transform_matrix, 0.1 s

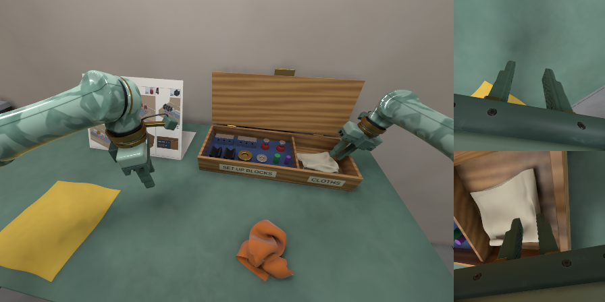R 591 -400 924, 6 31 -95, -17 -93 -32, 21. L 429 198 1009, -1 1 -100, -95 -32 0, 40. Base. Head 0 43. Camera 163 0 1343, 73 0 -68, 0 -100 0
right matrix: 0.984 -0.167 0.065 0.591 -0.179 -0.933 0.313 -0.400 0.008 -0.320 -0.947 0.924; gripper: 0.021
left matrix: 0.319 -0.948 -0.006 0.429 -0.948 -0.319 0.012 0.198 -0.013 0.002 -1.000 1.009; gripper: 0.040
base: 0.000 0.000 0.000
head: -0.002 0.750

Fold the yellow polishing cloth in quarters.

right matrix: 0.984 -0.167 0.065 0.590 -0.179 -0.932 0.315 -0.404 0.008 -0.321 -0.947 0.936
left matrix: 0.319 -0.948 -0.006 0.429 -0.948 -0.319 0.012 0.199 -0.013 0.002 -1.000 1.009
head: 0.000 0.750
